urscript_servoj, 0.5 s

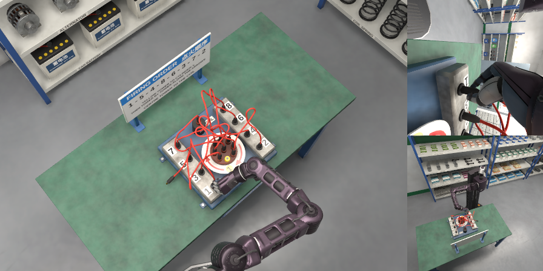R joints 110 125 -125 106 133 -63 -147, 270 -403 101, 70 10 -71, -10 99 4, 3, tips 11 28 105, 14 50 106, 6 38 53, -9 36 48, -19 35 43. Torso joints 663. Base. Camera 61 12 1744, 20 -32 -93, -83 -56 1
servoj([1.9268, 2.1865, -2.1803, 1.8568, 2.3216, -1.1030, -2.5589])
rq_move(244)
set_thumb([0.011, 0.028, 0.105])
set_index([0.014, 0.050, 0.106])
set_middle([0.006, 0.038, 0.053])
set_ring([-0.009, 0.036, 0.048])
set_little([-0.019, 0.035, 0.043])
set_torso([0.663])
set_base([0.000, 0.000, 0.0000])

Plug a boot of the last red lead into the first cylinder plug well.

servoj([1.9233, 2.1887, -2.1755, 1.8593, 2.3209, -1.1045, -2.5562])
rq_move(219)
set_thumb([0.012, 0.023, 0.105])
set_index([0.013, 0.056, 0.105])
set_middle([0.005, 0.037, 0.061])
set_ring([-0.008, 0.034, 0.054])
set_little([-0.018, 0.033, 0.049])
set_base([0.000, 0.000, 0.0002])
